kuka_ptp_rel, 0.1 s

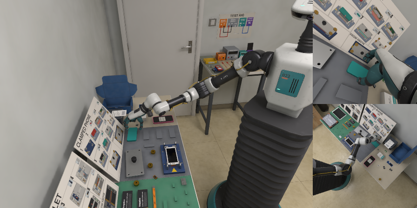R joints 10 46 73 18 -50 41, 471 -636 78, 12 -8 -99, 73 -67 15, 64, tips 15 7 124, 24 86 126, 6 86 125, -10 41 66, -22 39 59. Torso joints 440. Base. Camera 991 143 839, -57 -62 -54, -71 70 -4

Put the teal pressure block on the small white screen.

PTP_REL {A1 2.91, A2 -0.32, A3 -3.96, A4 1.52, A5 -0.48, A6 -3.58}
